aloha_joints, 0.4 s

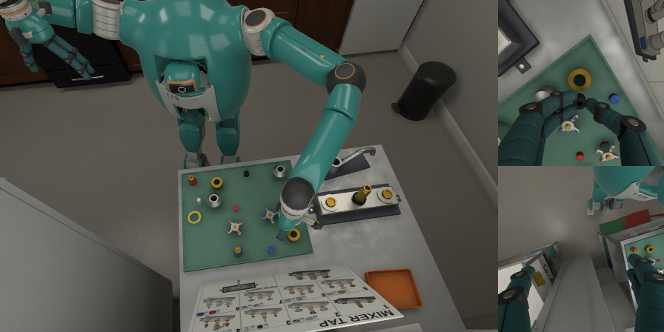R joints 120 86 -66 117 131 -110 -24, 289 -247 389, 0 0 -100, 0 100 0, 126, tips 0 -75 146, 12 74 147, -12 74 147. L joints 89 70 -93 79 -77 73 2, 522 373 69, 0 0 -100, 92 -38 0, 11, tips 0 15 145, 12 -13 147, -12 -13 146. Torso joints 486. Base. Camera 795 306 877, -50 -7 -86, -13 99 -1
[1.555, 1.224, -1.618, 1.377, -1.349, 1.268, 0.039, 0.09, 0.000, 0.015, 0.145, 0.012, -0.013, 0.147, -0.012, -0.013, 0.146, 2.095, 1.508, -1.145, 2.039, 2.295, -1.912, -0.414, 1.00, 0.000, -0.075, 0.146, 0.012, 0.074, 0.147, -0.012, 0.074, 0.147, 0.486, 0.000, 0.000, 0.000]

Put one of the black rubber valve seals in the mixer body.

[1.552, 1.455, -1.587, 1.441, -1.317, 1.335, -0.124, 0.00, 0.000, 0.010, 0.144, 0.012, -0.009, 0.145, -0.012, -0.009, 0.145, 2.094, 1.508, -1.145, 2.039, 2.294, -1.912, -0.415, 1.00, 0.000, -0.075, 0.146, 0.012, 0.074, 0.147, -0.012, 0.074, 0.147, 0.486, 0.000, 0.000, 0.001]
